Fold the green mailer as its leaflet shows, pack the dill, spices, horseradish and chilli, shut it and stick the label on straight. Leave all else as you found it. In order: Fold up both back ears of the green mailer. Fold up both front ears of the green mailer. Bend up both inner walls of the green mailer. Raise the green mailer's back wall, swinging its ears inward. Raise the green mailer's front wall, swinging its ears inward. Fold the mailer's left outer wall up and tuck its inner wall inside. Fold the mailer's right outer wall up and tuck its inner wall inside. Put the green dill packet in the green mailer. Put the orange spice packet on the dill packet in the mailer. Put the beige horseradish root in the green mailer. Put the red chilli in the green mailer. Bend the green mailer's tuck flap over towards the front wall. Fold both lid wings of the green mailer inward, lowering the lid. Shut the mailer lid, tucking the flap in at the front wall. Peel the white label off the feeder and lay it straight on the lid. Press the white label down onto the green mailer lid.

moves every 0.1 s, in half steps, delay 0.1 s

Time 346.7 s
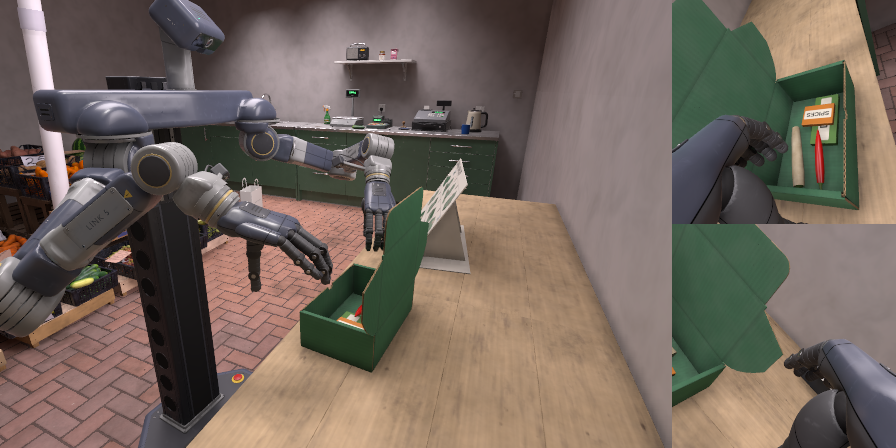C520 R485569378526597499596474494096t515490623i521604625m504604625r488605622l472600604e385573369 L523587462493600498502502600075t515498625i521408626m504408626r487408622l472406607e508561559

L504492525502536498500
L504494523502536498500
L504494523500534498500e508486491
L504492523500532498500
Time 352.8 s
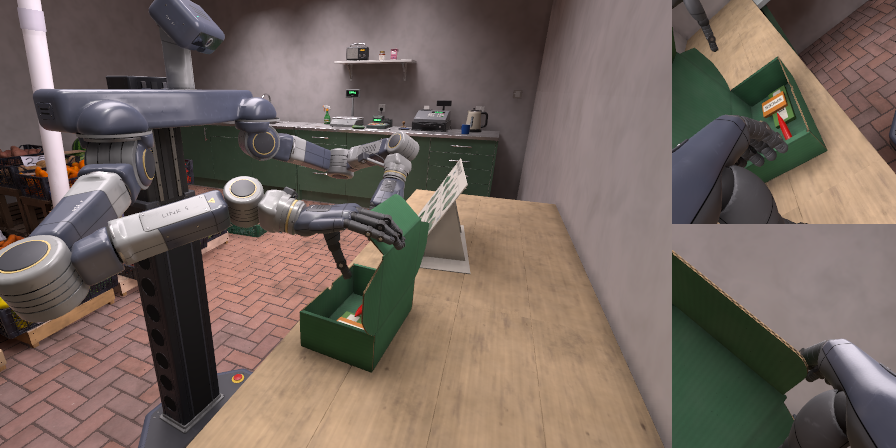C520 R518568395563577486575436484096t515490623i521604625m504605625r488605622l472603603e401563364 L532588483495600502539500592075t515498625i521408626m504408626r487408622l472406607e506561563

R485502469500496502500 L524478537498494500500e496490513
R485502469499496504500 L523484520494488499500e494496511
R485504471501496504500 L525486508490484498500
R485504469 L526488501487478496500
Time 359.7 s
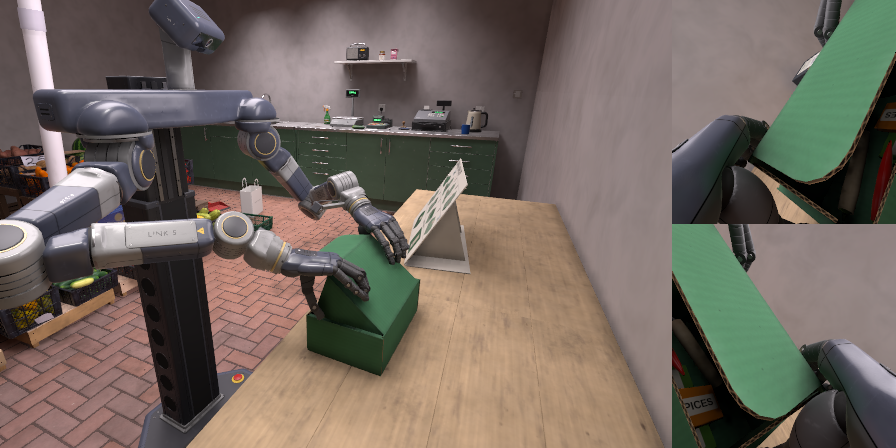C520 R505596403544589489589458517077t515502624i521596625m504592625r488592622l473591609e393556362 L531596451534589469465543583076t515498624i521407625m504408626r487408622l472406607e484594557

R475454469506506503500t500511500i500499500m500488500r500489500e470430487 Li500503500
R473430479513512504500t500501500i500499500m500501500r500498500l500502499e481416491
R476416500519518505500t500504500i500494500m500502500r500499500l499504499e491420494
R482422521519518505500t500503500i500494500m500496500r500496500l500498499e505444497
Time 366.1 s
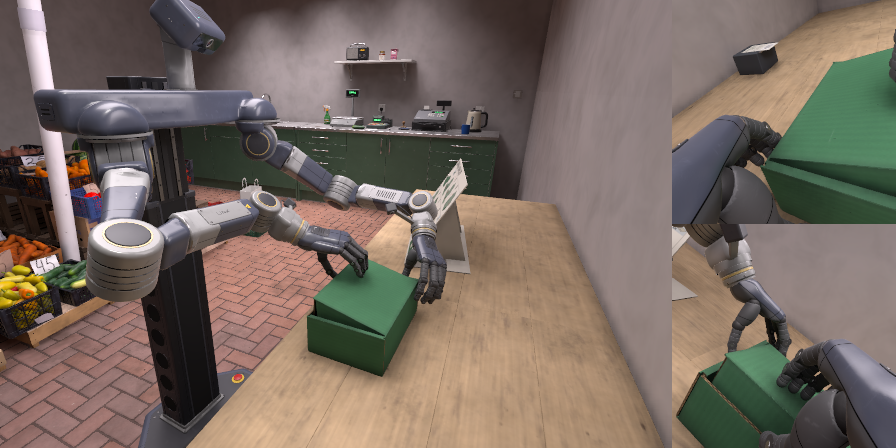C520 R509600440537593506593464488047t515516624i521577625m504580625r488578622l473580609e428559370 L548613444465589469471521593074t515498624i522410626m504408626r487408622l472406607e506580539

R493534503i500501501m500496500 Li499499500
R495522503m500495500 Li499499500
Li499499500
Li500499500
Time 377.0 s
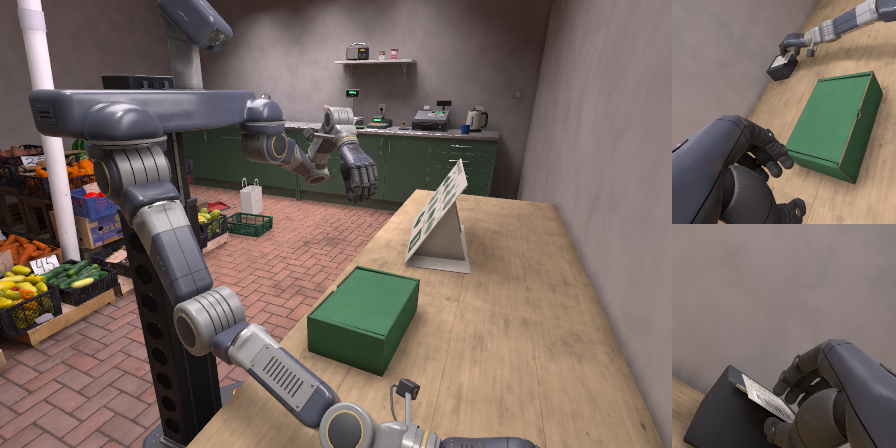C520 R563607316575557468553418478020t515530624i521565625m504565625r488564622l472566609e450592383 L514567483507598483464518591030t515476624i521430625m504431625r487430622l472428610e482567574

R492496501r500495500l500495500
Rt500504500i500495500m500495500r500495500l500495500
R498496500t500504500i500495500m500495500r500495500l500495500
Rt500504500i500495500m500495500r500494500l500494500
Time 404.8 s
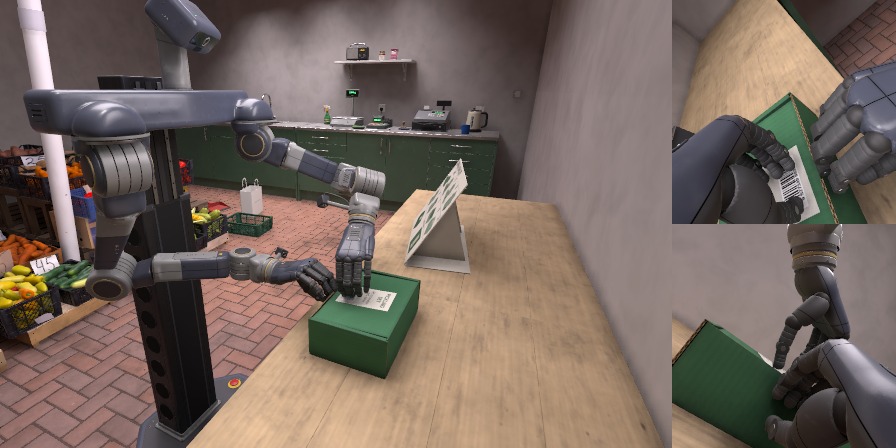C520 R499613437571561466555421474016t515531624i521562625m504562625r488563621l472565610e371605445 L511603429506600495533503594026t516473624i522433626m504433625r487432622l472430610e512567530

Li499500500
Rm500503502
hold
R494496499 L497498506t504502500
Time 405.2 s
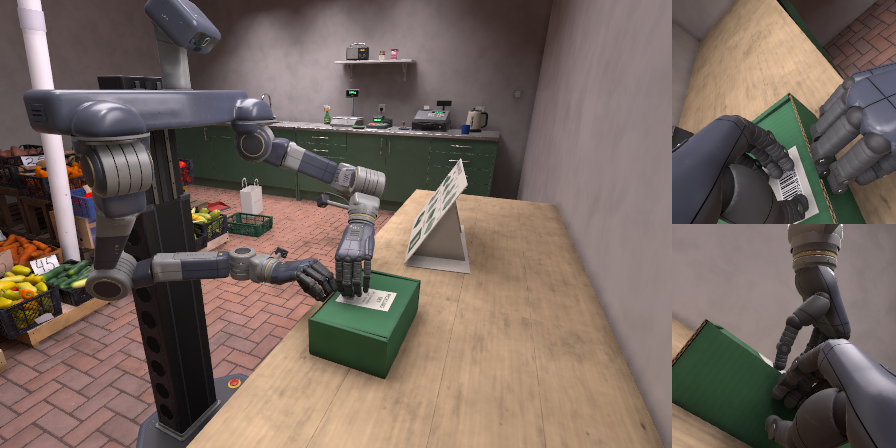C520 R499613437571561466555421474016t515531624i521562625m504562625r488563621l472565610e371605445 L510603430506600495533502594026t520474625i521433626m504433625r487432622l472430610e512567530

R482490501m501504501 L498468510t502502500
R471480491t500491500i500509500m501513500r500509500l500509500 L506442521498494502500t498510500i500492500m500491500r500492500l500492500
R466468472t500483500i500517500m500517499r500515500l500516500 L510440544498486502500t494516500i500483500m500483500r500487500l500484500e503476543
R465462455m500512499r500515500 L517452566498480502500t493519500i500480500m500481500r500480500l500483500
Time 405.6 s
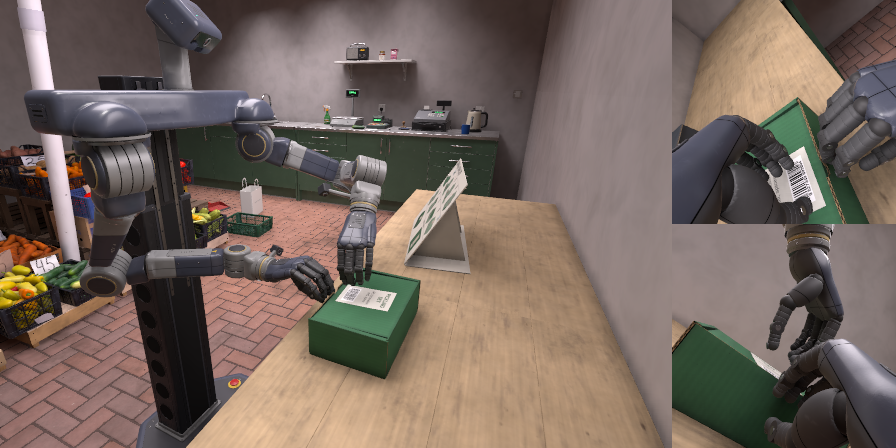C520 R495610435571561466556421474028t515527624i521567625m504571626r488568622l472570610e367604446 L512595433505600495530503595037t521480625i521428626m504428626r487427622l472425610e513565532

R465460445l500508499e467474527 L523462577497476504500t495513500m500487500l501490499
R468460439e474472532 L526468582497474506500
R468460438e481472537 L526468582497472504500l500497499
R469464446e490474543 L521470575497476504500l500498500
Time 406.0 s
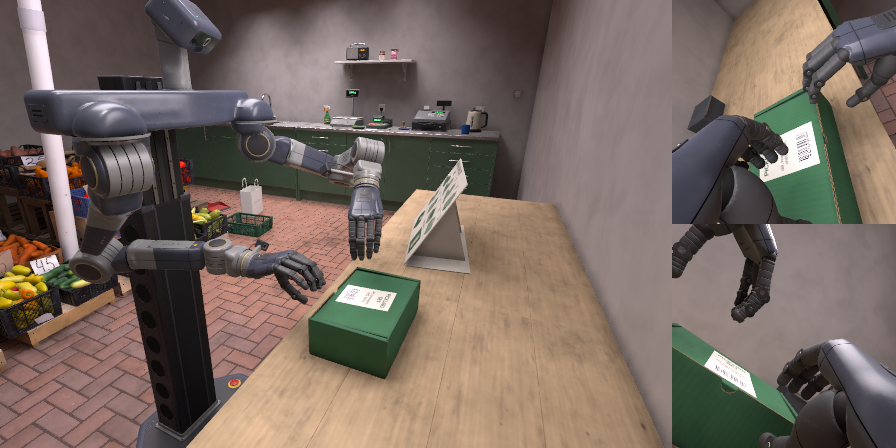C520 R489601423571562466556421474050t515514624i521579625m504579625r488579621l472581609e360598452 L517587450503600493512506599070t515496625i521411626m504411626r487411622l473411609e509564548

R473472457e500478545 L516478560499482504500
R478476464e504484533 L514482547500484502500l500499500
R480476464e495500493 L514482545500484502500
R475470455e477518435 L518476560498480502500
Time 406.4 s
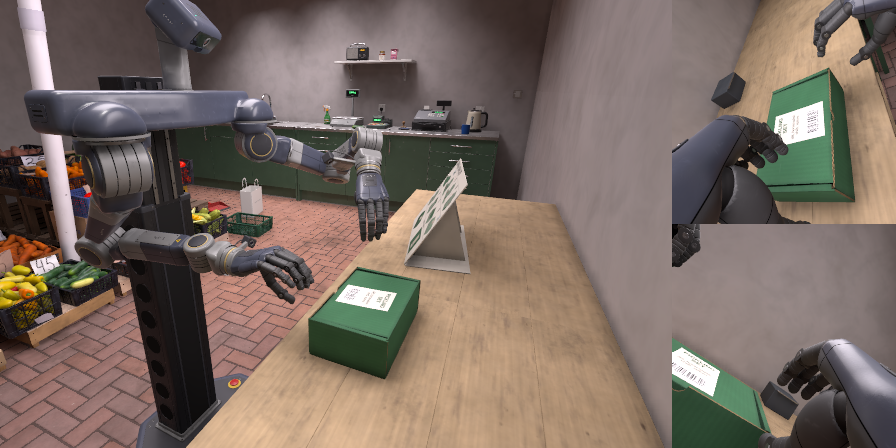C520 R483594412571561466555421474050t515514624i521579625m504580625r488579621l472582609e358593459 L521581465502600492495508600070t515496625i521411626m504411626r487410622l472409609e501564562

R471464448e468520405 L520470571497476504500
R480474464e481512434 L510480548500484502500
R492490486 L503492517
R498500498
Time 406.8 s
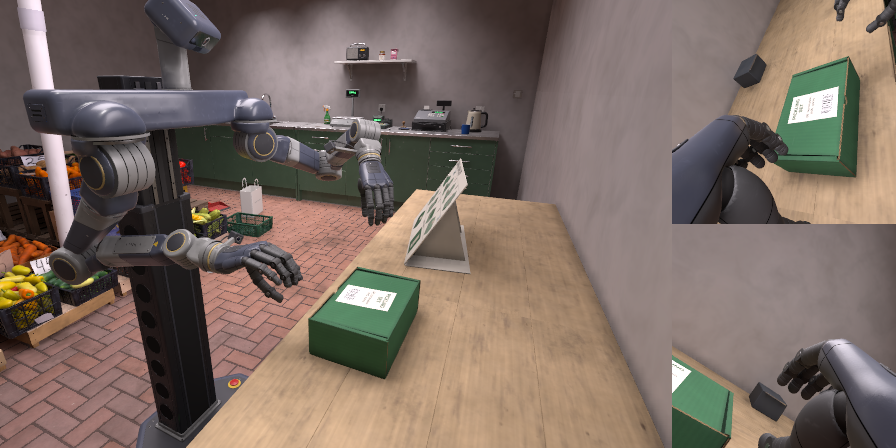C520 R479589405571561466555421474050t515514624i521579625m504580625r488580621l472582609e354596445 L524577475502600491483509598070t515496625i521411626m504411626r487410622l472408608e496563569

hold
L497502495t500499500i500502500m500503500r500503500l500505501
L498510463500510498500t500490500i500510500m500512500r500511500l500513501
L503522427503520496500i500511500m500512500r500512500l500513500
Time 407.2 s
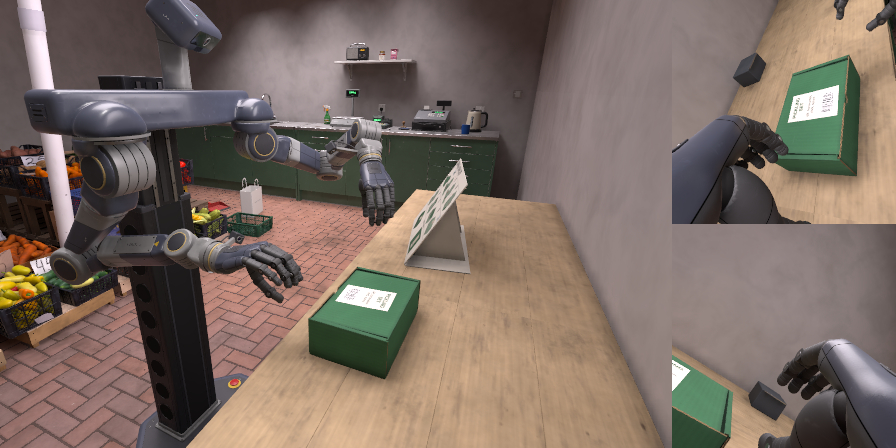C520 R479589405571561466555421474050t515514624i521579625m504580625r488580621l472582609e354596446 L524578474502600491484509598068t515496625i521412626m504413626r487412622l472412609e496563569

L508530408503522496500t500490500i500511500m500512500r500512500l500511500
L509530404503524496500t500491500i500512500m500512500r500512500l500510500e548492425
L506528408503524494500t500491500i500508500m500506500r500505500l500505500e544488423
L506526410501524494500t500490500i500506500m500505500r500505500l500504500e537492419
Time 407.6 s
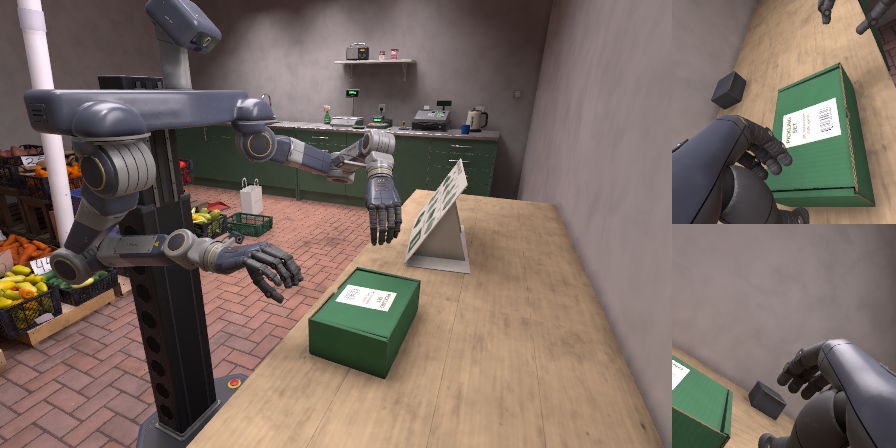C520 R479589405571561466555421474050t515514624i521579625m504580625r488580621l472582609e354596446 L527585452503600494505506600036t515481625i521429626m504431626r487429622l472429609e509562550

L506528410501524494500t500498499i500504499m500503499r500503500e529496416
L506528410503522494500t500498500i500502500m500502500e524494411
L506528410503522494500t500497499i500502499m500501499e518492410
L505526414501522494500t501492498i500504499m500501499e512492411
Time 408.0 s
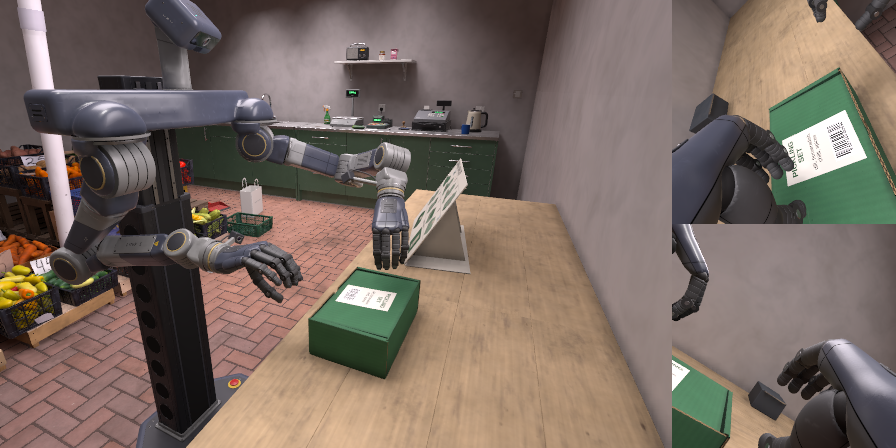C520 R479589405571561466555421474050t515514624i521579625m504580625r488580621l472582609e354595446 L529591432505600495523503597028t515476624i521433625m504433625r487432622l472430609e515560530

L504526434501518496500t500499500i500501500m499500500e504498430
L501526458500512498500t500497500i500501500m500501500e498506453
L500528478498506498500t500494499i500503500m500502500e496510475
L498532487t500501500i500498500m500499500
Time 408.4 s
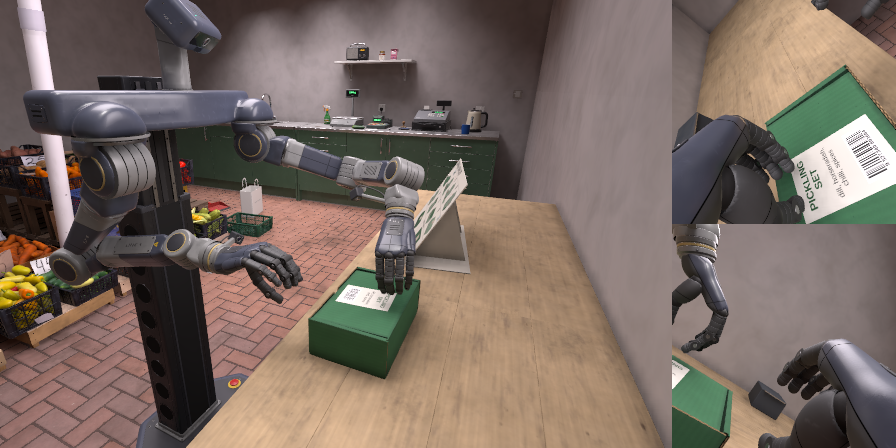C520 R479589404571561466555421474050t515514624i521579625m504580625r488580621l472582609e354596446 L530598420507600496533502594021t515471624i521436625m504434625r487432622l472430609e515560519

L497534493
L496532497
L498520500
L498516502t500501501
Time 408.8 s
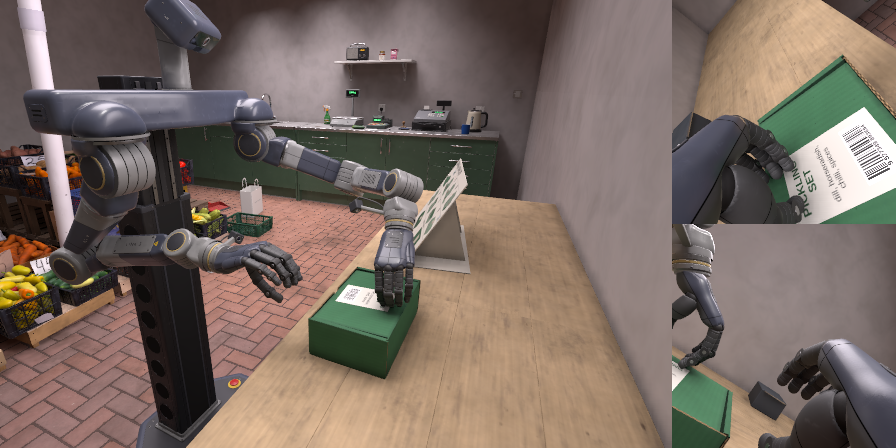C520 R479589405571561466555421474050t515514624i521579625m504580625r488580621l472582609e354596446 L530602419508600495533503595026t515473623i521433625m504433625r487432622l472430609e514563518

Lt500502501i500499500
Lt501498500i500501500m500501500
Lt501493499i500504500m500502500
Lt501490498i500505499m500503499
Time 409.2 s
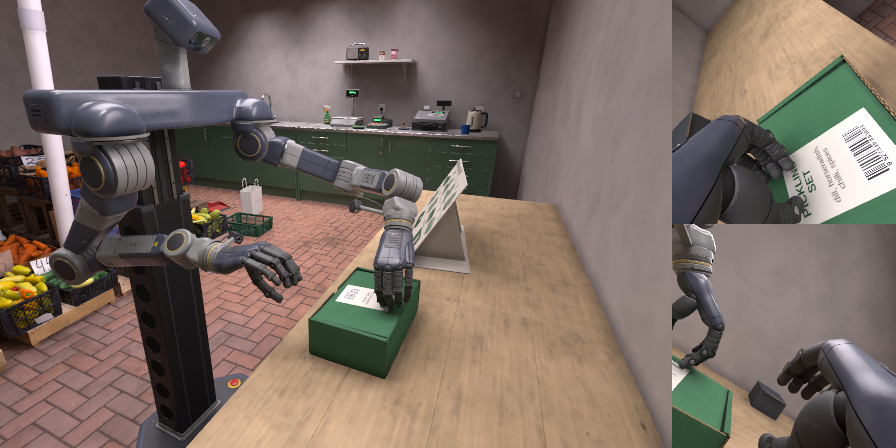C520 R479589405571561466555421474050t515514624i521579625m504580625r488580621l472582609e354596446 L530602419508600495532502595026t515473624i521432625m504433625r487432622l472430609e514563518

L500512502i500505499
L501484508
L502448521502498500500t500499500m500499500
L498432546498490502500t500507502i500496501m500495501r500495500l500496501e510474546
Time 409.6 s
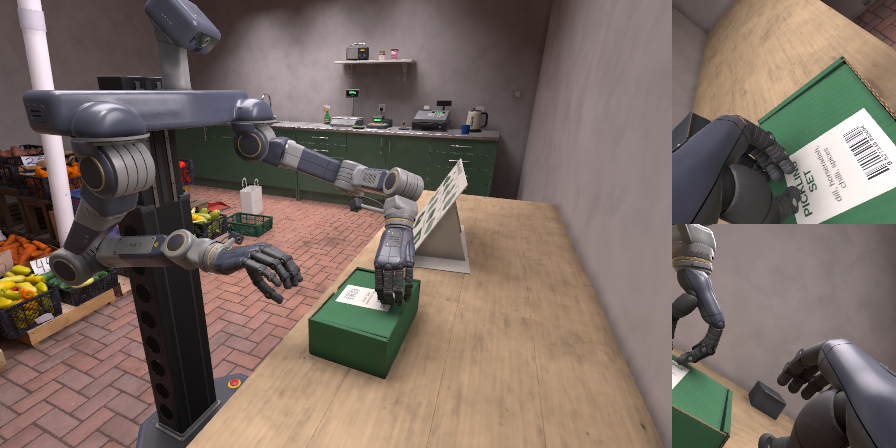C520 R480589404571561466556421474050t515514624i521579625m504580625r488580621l472582609e354596446 L530598421507600495532502595013t516464622i521437624m504435624r487432622l472430609e515561519

L491446574497482504500t499520503i500483502m500484502r500486500l501489501e502488578
L488462593497478504500t499528502i500476501m500480501r500485501l500483500e491502594
L488468600497474506500t500524501i500480500m500482500r500485500l500484498e481510598
L488470600497474506500r500490499e472510599
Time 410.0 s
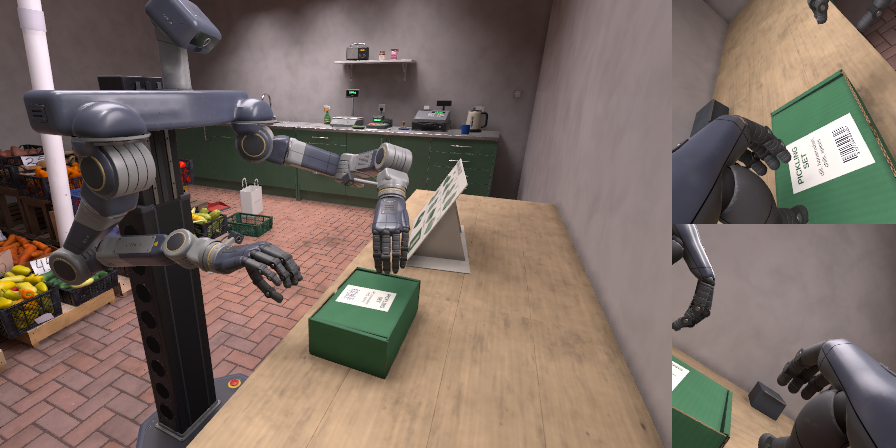C520 R479589405571561466555421474050t515514624i521579625m504580625r488580621l472582609e354596446 L528589437506600494519505598054t515487625i521417626m504418626r487418623l472415610e515560533

L488468600497474506500e467506592
L488468600499474506500e462506589
L488470601499474506500e455506583
L488470601499474506500e447506580
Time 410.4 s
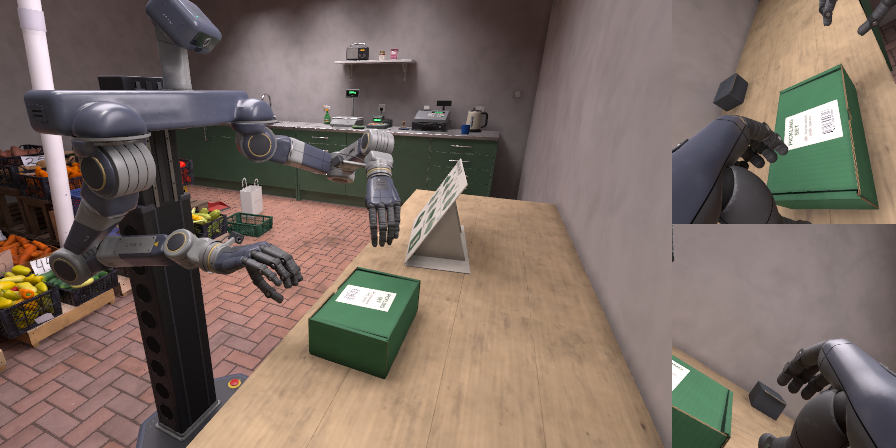C520 R479589405571561466555421474050t515514624i521579625m504580625r488580621l472582609e354596446 L526581462503600492495508600070t515496625i521411626m504411625r487410621l473411609e504562559

L489470596499476506500e447504572
L491480559499484504500
L495492519
hold
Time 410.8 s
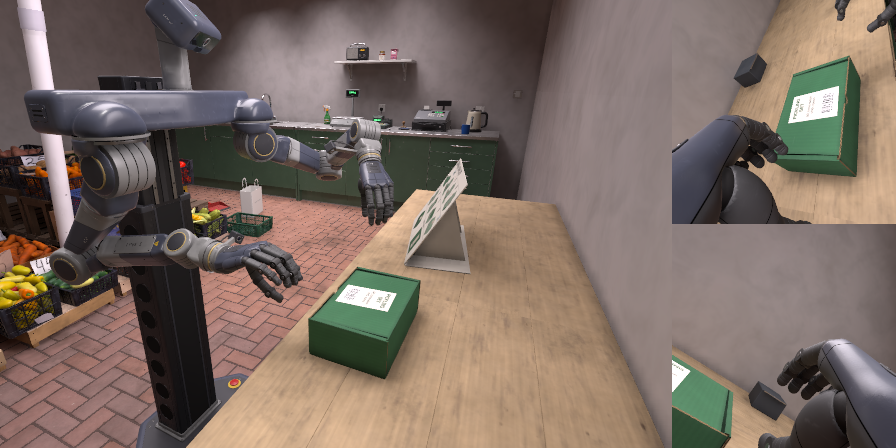C520 R479589405571561466555421474050t515514624i521579625m504580625r488580621l472582609e354596446 L524577475502600491483509598070t515496625i521411626m504411625r487410621l473411609e496563569

hold
hold
hold
hold
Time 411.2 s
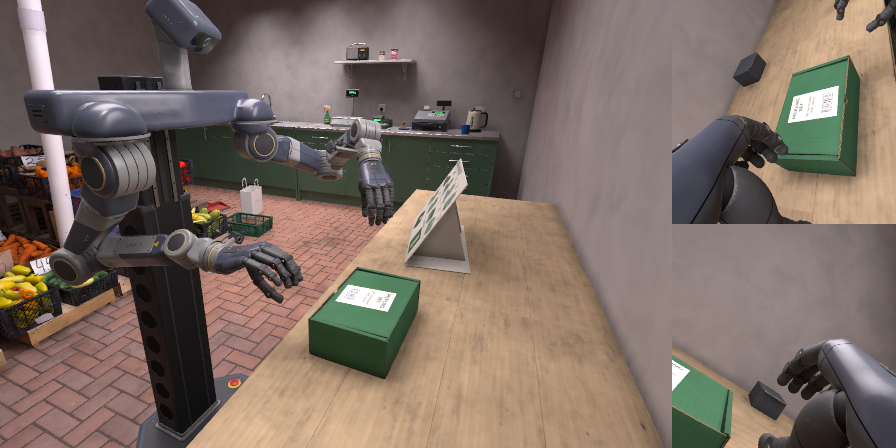C520 R479589405571561466555421474050t515514624i521579625m504580625r488580621l472582609e354596446 L524577475501600491483509598070t515496625i521411626m504411625r487410621l473411609e496563569

hold
hold
hold
hold
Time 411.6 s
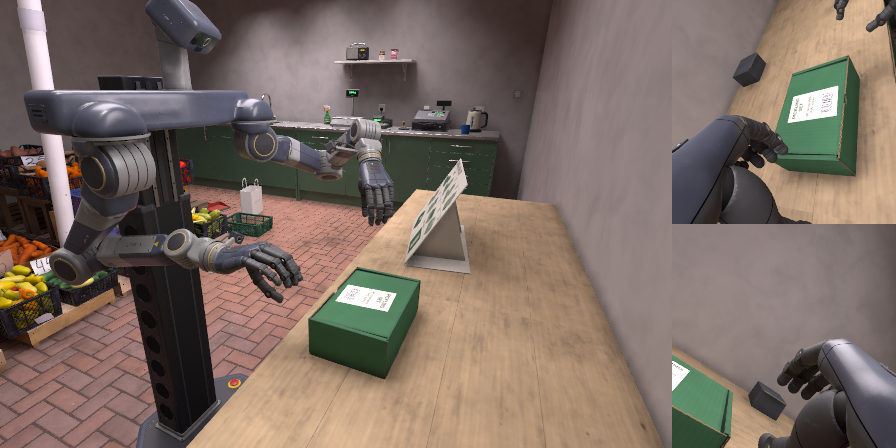C520 R479589405571561466555421474050t515514624i521579625m504580625r488580621l472582609e354596446 L524577475501600491483509598070t515496625i521411626m504411625r487410621l473411609e496563569

hold
hold
hold
hold
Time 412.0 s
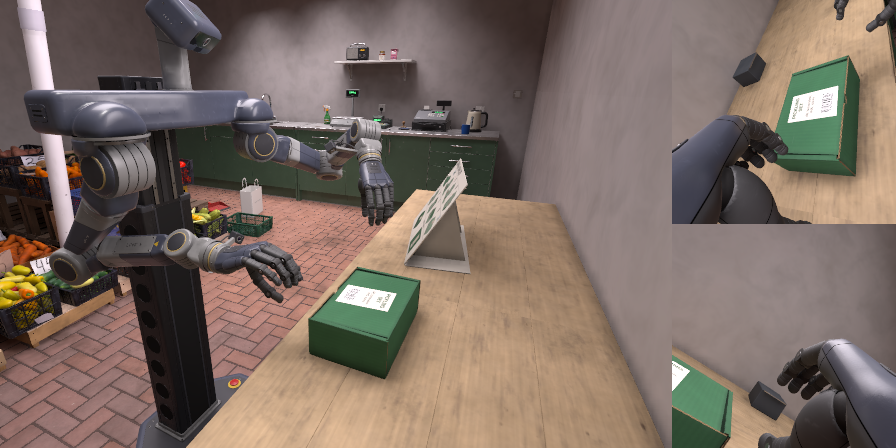C520 R479589405571561466555421474050t515514624i521579625m504580625r488580621l472582609e354596446 L524577475501600491483509598070t515496625i521411626m504411625r487410621l473411609e496563569

done
